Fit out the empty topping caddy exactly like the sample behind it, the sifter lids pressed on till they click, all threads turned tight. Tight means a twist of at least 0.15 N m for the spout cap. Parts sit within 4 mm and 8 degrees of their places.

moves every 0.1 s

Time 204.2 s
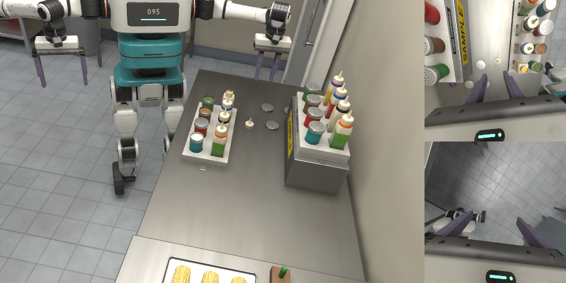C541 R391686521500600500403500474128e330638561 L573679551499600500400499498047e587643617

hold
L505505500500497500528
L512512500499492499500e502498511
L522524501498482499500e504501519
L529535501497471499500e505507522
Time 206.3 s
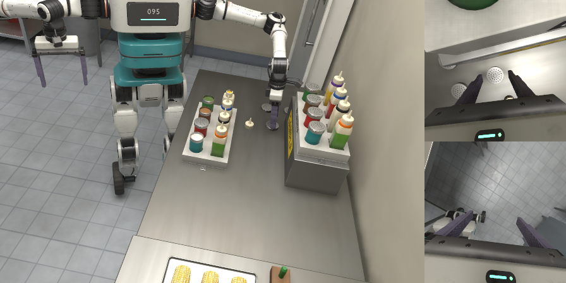C541 R391686521500600500403500474128e330637561 L595732552514599497476500403075e589654629

L500520501
L500512500500500500460
L500507500500500500460
L500503500500500500460
L500501499500500500460
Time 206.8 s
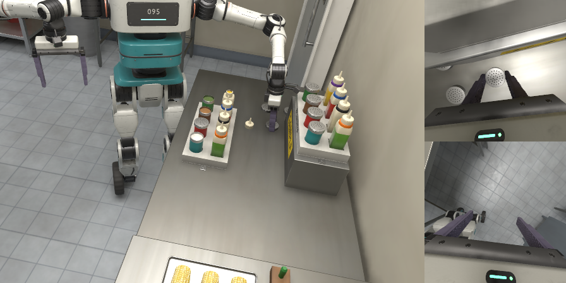C541 R391686521500600500403500474128e330637561 L596737552514599497476500403056e588655628

L500500499500500500460
L500500500500500500490
L500500500500500500490
L500500500500500500490
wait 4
L500490500
L499478499500501501500
L496461497500502501500
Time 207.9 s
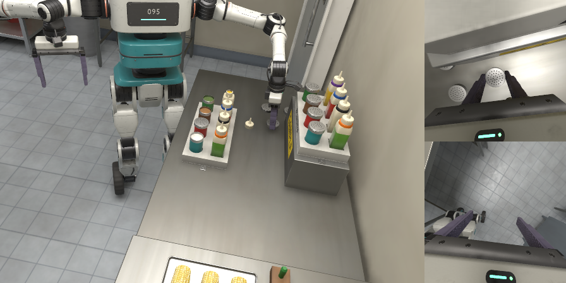C541 R391686521500600500403500474128e330637561 L596734552514599497476500403055e588654628

L492447495500503500500
L484441490500505500500
L476443485501506500500
L467449479501506500500
L460456474501506500500
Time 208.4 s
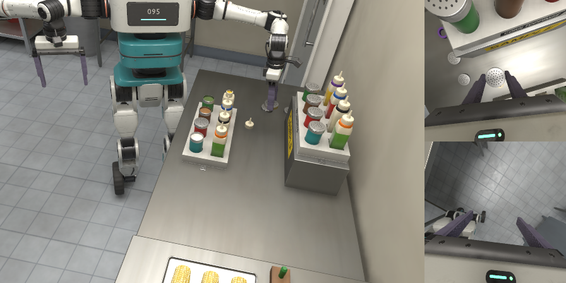C541 R391686521500600500403500474128e330637561 L585703545513599495467500406055e588649621

L453466470501507500500e489490457
L449473467500508500500e485488455
Re500500500 L447479465500508500500e481483455
L446484465500507500500e477476457
L446488464499507500500e474481459
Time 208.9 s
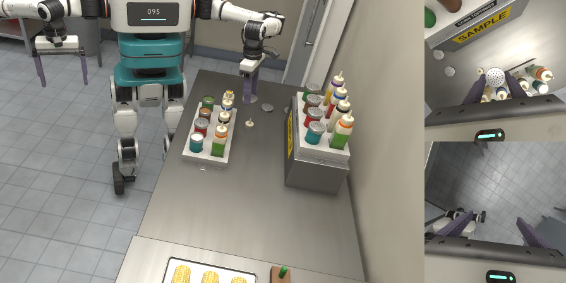C541 R391686521500600500403500474128e330638561 L557688526512599495454501411055e579640596

L445492464499508500500e469491458
L444498464499508501500e464493458
L444503464499507501500e460497460
L446510464499506500500
L449520467499506500500
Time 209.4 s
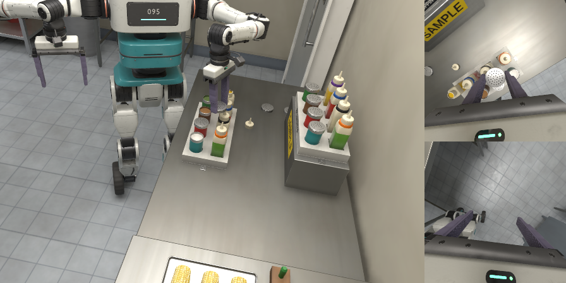C541 R391686521500600500403500474128e330638561 L527688506511599493443501418055e558637573

L458533472499506500500
L469542479499505501500
L483540488
L494531496499501500500
L500519499499501500500
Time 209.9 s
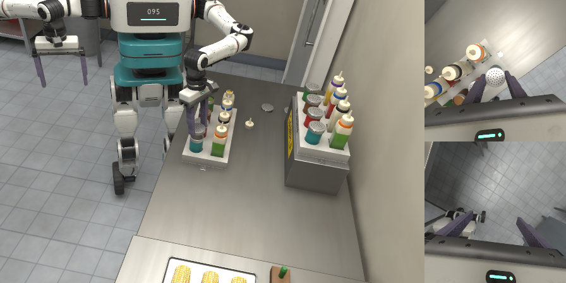C541 R391686521500600500404500474128e330638561 L513707496511599492437501422055e546645565

L501509500
hold
hold
L500500500
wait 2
L500503501
L500506501
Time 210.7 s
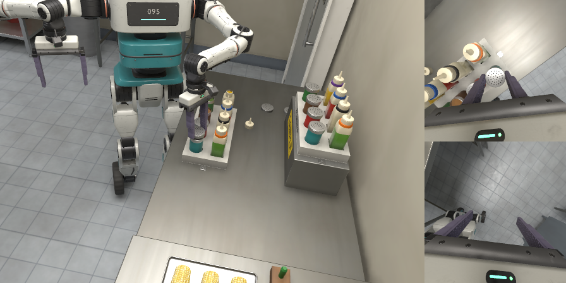C541 R391686521500600500403500474128e330638561 L513709497511599492437500423055e546647565

L501508500
L500508500
L500509500
L500509500
L500506500
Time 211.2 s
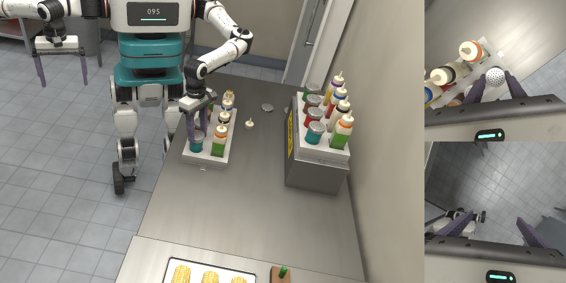C541 R391686521500600500403500474128e330638561 L513714497511599492437500423055e546649565

hold
hold
L500501500500500500513
hold
hold
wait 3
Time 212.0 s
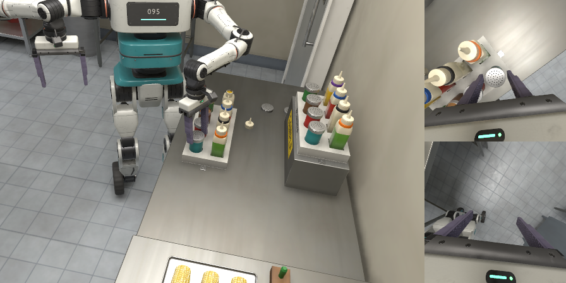C541 R391686521500600500403500474128e330638561 L513715497511599492437500423068e546649565

hold
hold
L503489497
L506479495500500500463
L505484496
hold
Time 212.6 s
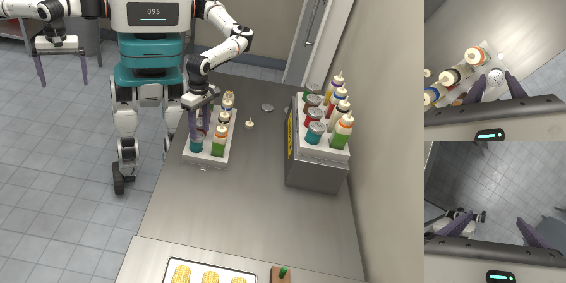C541 R391686521500600500403500474128e330638561 L515709495511599492437500423045e546646565

L500500500
hold
hold
L500501500
L500506500
L500511500
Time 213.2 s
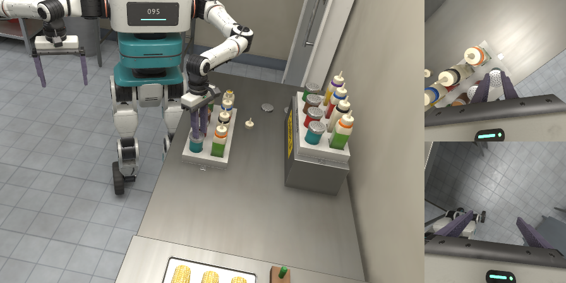C541 R391686521500600500403500474128e330638561 L515710495511599492437500423031e546647565

L500509500
hold
hold
hold
L500506500
L500509500
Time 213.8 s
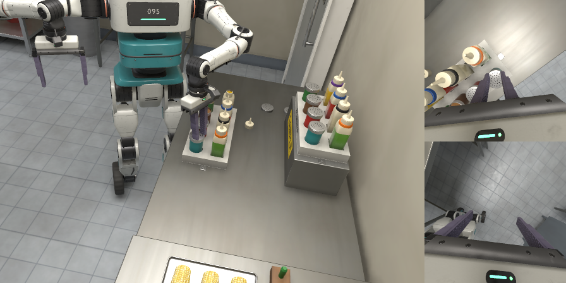C541 R391686521500600500403500474128e330638561 L515711495511599491437500423031e546647565

L500512500
L500515500
hold
hold
L500506500500500500500
L499498501500500500537
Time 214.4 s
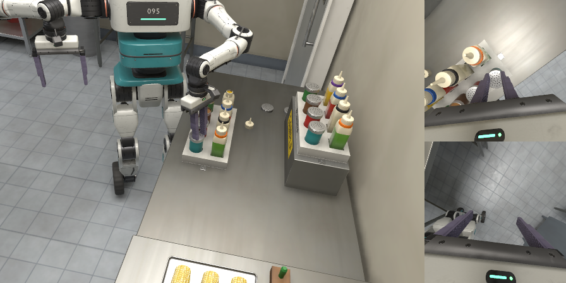C541 R391686522500600500403500474128e330638561 L515711495511599491437500423031e546648565

L497496503
L495496504
L496498503
hold
hold
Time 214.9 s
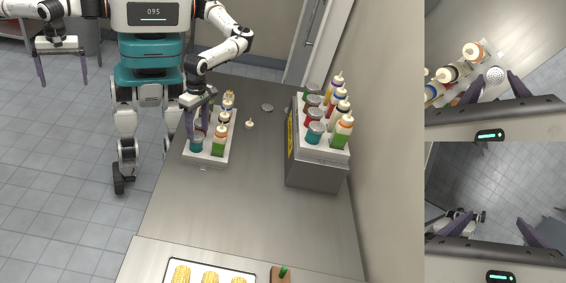C541 R391686521500600500403500474128e330638561 L513710497511599491437500423068e547647566

hold
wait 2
L501507500
L501512500500500499460
L501510500500500499460
L500505500500500500460
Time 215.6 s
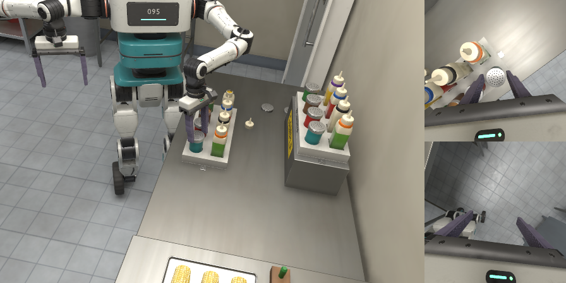C541 R391686521500600500403500474128e330638561 L513713496512599491437500423056e546648566

L500503500500500500460
L500503500500500500490
L500503500500500500490
L500503500500500500490
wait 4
L502504503497500503500
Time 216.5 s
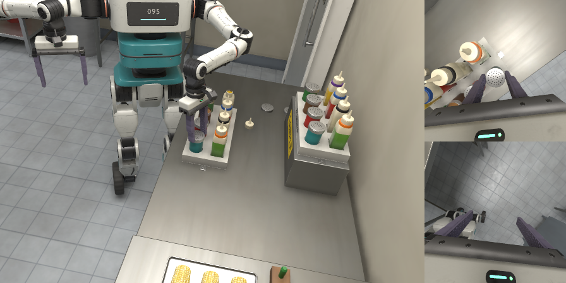C541 R391686521500600500403500474128e330638561 L513713496512599491437500422055e546648565

L503504505494500505500
L504505506494500506500
L504504507495500506500
L504503506
L504501506
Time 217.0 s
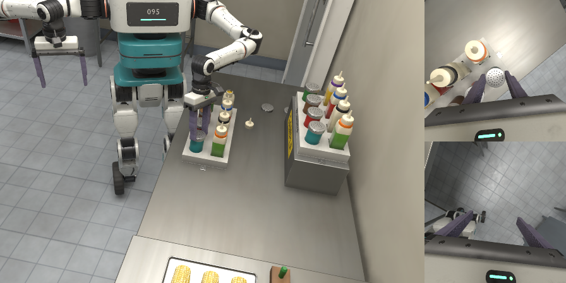C541 R390687521500600500403500474128e330638561 L514713497504598480438487423056e556650571

L503499506
L503498506
L503497507
L503498506
L501500503504500497500
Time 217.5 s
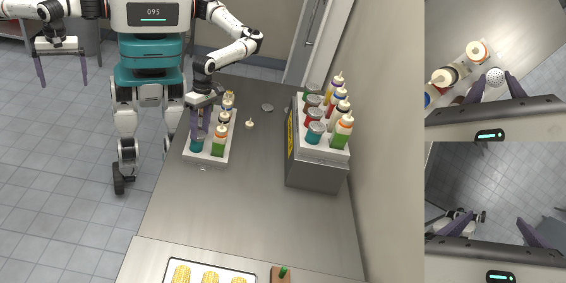C541 R391687521500600500403500474128e330638561 L515713497503598480437486423056e557650572

L498502501507500495500
L496502499508500494500
L496502498507501495500
L498497498
L499493500
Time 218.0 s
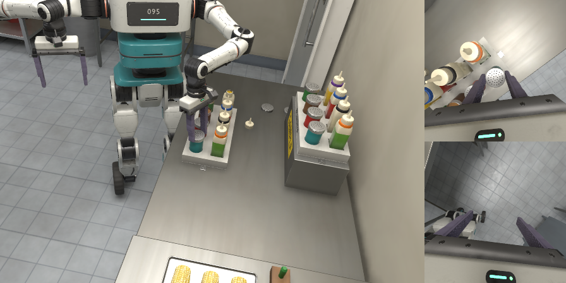C541 R391686521500600500403500474128e330638561 L513713497511599491437499423056e547648566

L500491500
L500491500
L500494500
hold
hold
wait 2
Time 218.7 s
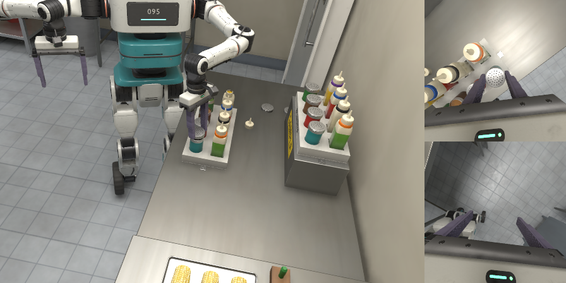C541 R391686521500600500403500474128e330638561 L513710497511599490436499423056e547647566

L500497499500500499500
L500495498
L499496498
hold
hold
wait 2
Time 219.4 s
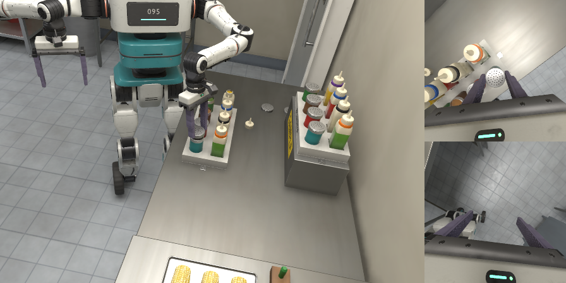C541 R391686521500600500403500474128e330638561 L513708496511599490436500423056e546646565

L500503501501500500500
L501506501
L500508500501500500500
L500509500
L500509500
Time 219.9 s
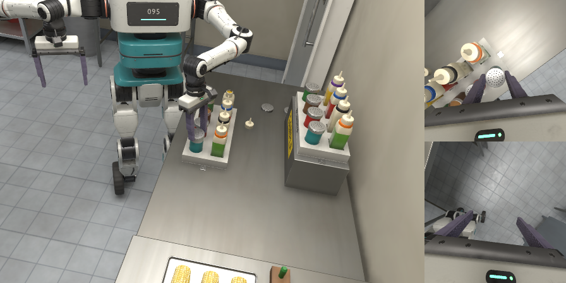C541 R391686521500600500403500474128e330638561 L513712496511599492436501423056e546647565

L500508500
L500506501
hold
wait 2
L500501500500500500513
hold
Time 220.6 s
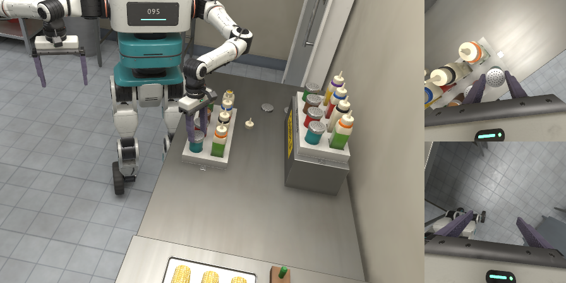C541 R391686521500600500403500474128e330638561 L513713496511599491437501423056e546648565

hold
hold
hold
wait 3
L503489497
L506480494500500500463
